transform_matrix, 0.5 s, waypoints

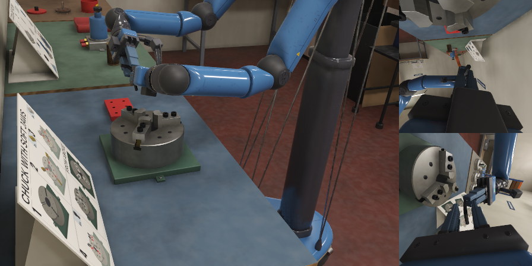R 620 94 244, -6 92 -39, -36 35 86, 29. L 614 144 235, 26 -91 -33, 94 16 30, 8. Base. Camera 791 1251 685, -28 -83 -49, -96 29 6
right matrix: -0.930 -0.362 -0.062 0.620 -0.197 0.347 0.917 0.094 -0.311 0.865 -0.394 0.244; gripper: 0.029
left matrix: 0.224 0.940 0.259 0.614 0.385 0.158 -0.909 0.144 -0.895 0.304 -0.326 0.235; gripper: 0.008
base: 0.000 0.000 0.000

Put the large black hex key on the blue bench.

right matrix: -0.927 -0.370 -0.058 0.621 -0.197 0.351 0.916 0.062 -0.318 0.861 -0.398 0.256
left matrix: 0.225 0.939 0.261 0.614 0.385 0.160 -0.909 0.144 -0.895 0.305 -0.325 0.235; gripper: 0.000
